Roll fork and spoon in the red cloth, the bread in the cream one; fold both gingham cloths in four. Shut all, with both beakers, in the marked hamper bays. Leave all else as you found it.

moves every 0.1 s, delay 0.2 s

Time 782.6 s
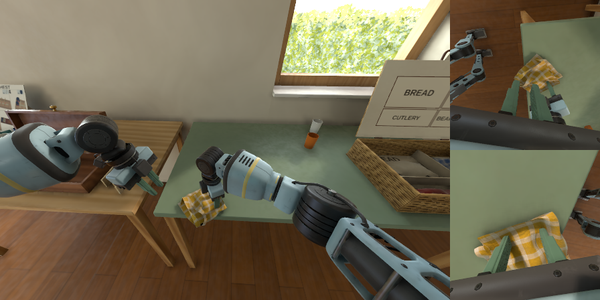C539 R489638340500600500540500409049e553580296 L449599323530595503535486593020e372560275 E503539

L491485467503505507500e490488487
L492487472503504506500
L494490480502503505500
L497496489
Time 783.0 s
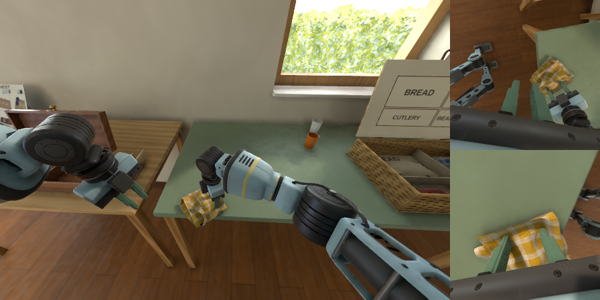C539 R489638340500600500540500409049e553580296 L445592308519598508542485590020e367554269 E503539

L499499497
L500500500500500500500
hold
hold
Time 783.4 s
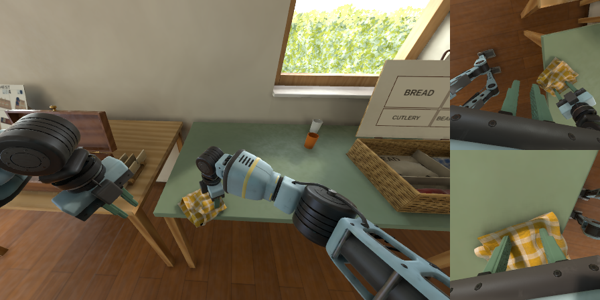C539 R489638340500600500540500409049e553580296 L443590302515598509545485588020e366553267 E503539

R500502501500501500500
R501502501
R501502500501501500500
hold
R501502500500500500500
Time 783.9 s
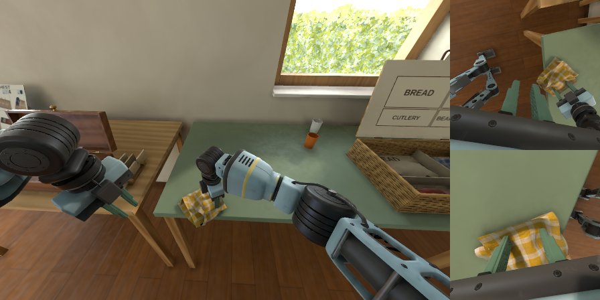C539 R489638340500600500540500408049e553580296 L443590302515598509545485588020e366553267 E503539

hold
hold
R501502500500503500500
R502502500500505500500
R504503499500508500500
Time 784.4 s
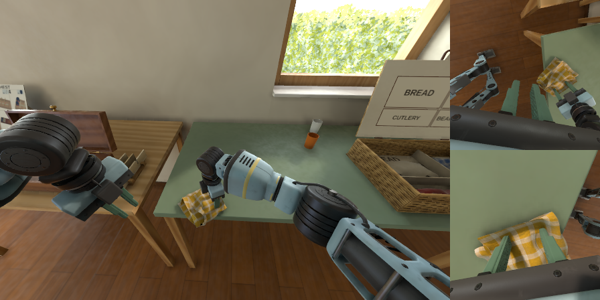C539 R489638340500600500540500408049e553581296 L443590302515598509545485588020e366553267 E503539

R505503498500510500500
R505503497500510500500
R505503497500510500500
R505503498500511500500
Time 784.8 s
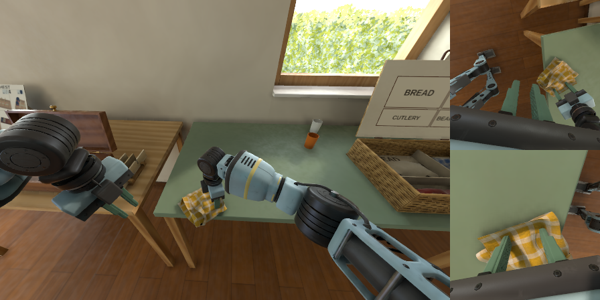C539 R490638339500600500530500404049e554581295 L443590302515598509545485588020e366553267 E503539

R505504498500511499500
R505504498500511499500
R505504497499511500500
R506504496499511500500
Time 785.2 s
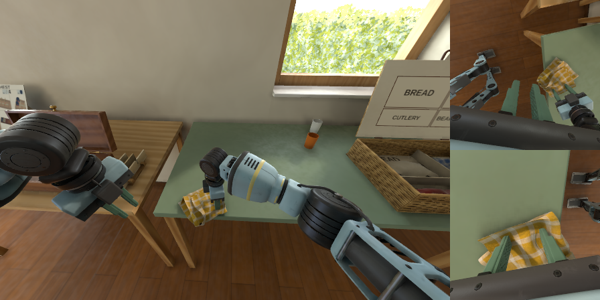C539 R492638339500600500515500401049e556583295 L443590302515598509545485588020e366553267 E503539

R506504494500511500500
R506504493500511500500
R506504494500511499500
R506504494500511499500
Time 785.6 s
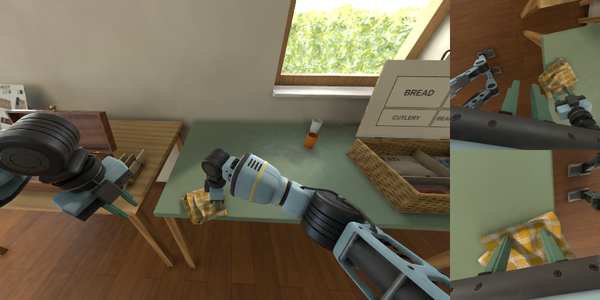C539 R494638337500600500499500400049e559584295 L443590302515598509545485588020e366553267 E503539

R505504493499510500500
R505504492499508500500
R504504492500506499500
R503504491500504499500e507502499
